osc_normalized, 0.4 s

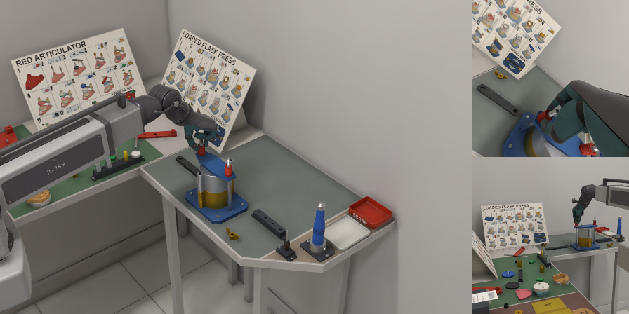R 709 126 1012, 1 -1 -100, 100 6 1, 1, tips 15 33 122, 16 66 122, 7 33 70, -8 29 65, -18 31 56. Base. Camera -47 -1183 2029, 46 68 -57, 83 -56 -1

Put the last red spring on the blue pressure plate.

[0.000, 0.000, 0.000, 0.000, 0.000, 0.000, 0.88, -0.001, -0.030, 0.001, 0.001, 0.022, 0.001, 0.000, -0.001, 0.026, -0.001, 0.003, 0.027, 0.000, 0.000, 0.016, 0.000, 0.000, 0.000]
